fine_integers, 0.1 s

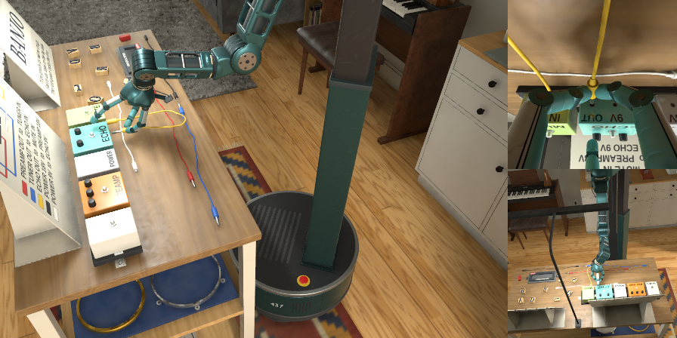R 497 225 870, 37 29 -88, -19 96 23, 61, tips 0 -10 149, 11 6 150, -82 47 147. Base. Camera -136 1138 1668, 19 -71 -68, -96 -26 1
49733,22505,86962,-1918,27045,3719,6093,0,-977,14865,1057,610,15045,-8168,4716,14666,0,0,0

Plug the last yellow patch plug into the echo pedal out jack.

50291,22965,87041,-1920,27032,3735,7461,0,1338,13344,-2537,-1387,11634,-8202,4723,14650,7,-1,1
